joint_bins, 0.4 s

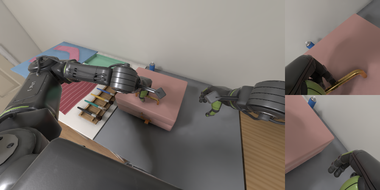R joints 89 55 -83 136 -120 80 -112, 400 -138 160, 0 0 -100, 96 27 0, 49, tips 15 14 124, 24 79 125, 6 79 125, -10 40 66, -22 39 60. L joints 78 46 -77 140 49 -94 82, 384 115 136, 2 -1 -100, -99 11 -2, 11, tips 15 -28 124, 16 -64 126, 7 -44 71, -10 -41 61, -22 -39 55. Torso joints 352. Base. Head 19 52. Camera 93 25 534, 58 21 -78, 33 -94 0

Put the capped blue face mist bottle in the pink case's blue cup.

128 128 128 128 128 128 128 132 128 128 128 128 128 128 128 128 128 128 128 128 128 128 128 144 124 145 118 157 127 111 56 128 128 128 128 128 128 128 128 129 128 128 128 128 128 129 128 128 128 128 128 128
